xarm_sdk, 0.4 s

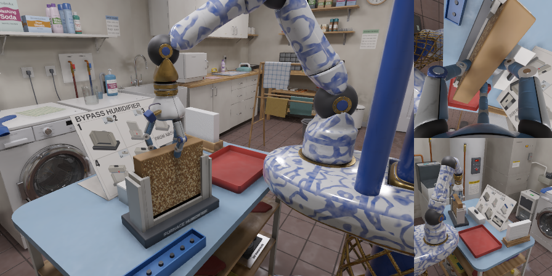R 395 328 1033, 0 0 -100, 98 -20 0, 51, tips 0 -32 147, 29 18 147, -29 18 147. Base. Camera -58 785 1294, 55 -76 -34, -81 -58 -1
arm.set_servo_cartesian([394.9, 328.3, 1033.3, 179.9, 0.1, 78.3])
arm.set_gripper_position(306)
arm.move_thumb(0.0, -32.2, 147.0)
arm.move_index(29.4, 18.2, 146.8)
arm.move_middle(-28.6, 18.2, 146.7)
base.move(0.0, 0.0, 0.0)

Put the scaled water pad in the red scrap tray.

arm.set_servo_cartesian([394.9, 328.3, 1119.1, 180.0, 0.1, 78.3])
arm.set_gripper_position(216)
arm.move_thumb(0.0, -13.6, 140.2)
arm.move_index(20.7, 6.4, 143.0)
arm.move_middle(-21.8, 6.4, 143.1)
